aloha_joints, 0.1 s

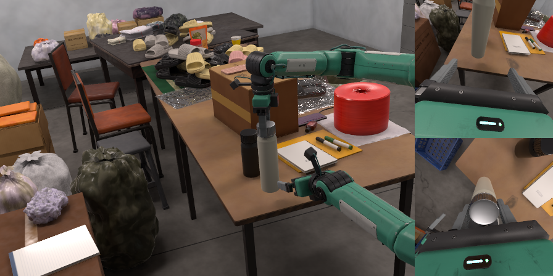R joints 53 78 -41 101 -95 104 51, 505 -543 277, 0 0 -100, -53 -85 0, 57. L joints 66 -5 -91 81 -105 20 -9, 479 -365 176, 1 -92 -38, -100 -1 0, 110. Torso joints 606. Camera 986 672 870, -21 -88 -42, -95 28 -11
[1.158, -0.084, -1.596, 1.409, -1.830, 0.341, -0.165, 1.00, 0.932, 1.368, -0.720, 1.762, -1.651, 1.808, 0.895, 0.52, 0.606]

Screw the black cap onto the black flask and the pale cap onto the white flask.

[1.279, -0.049, -1.591, 1.505, -1.857, 0.526, -0.009, 1.00, 0.975, 1.318, -0.721, 1.576, -1.724, 1.833, 0.884, 0.43, 0.607]
